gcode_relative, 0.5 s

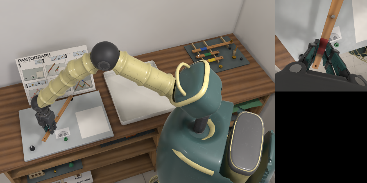R 804 20 104, 0 0 -100, -100 -3 0, 21. Base. Camera 68 665 1497, 21 -59 -78, -94 -35 1

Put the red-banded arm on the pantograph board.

G91 G1 X32.0 Y37.6 Z-24.6 A0.0 B0.0 C0.0 S10.0
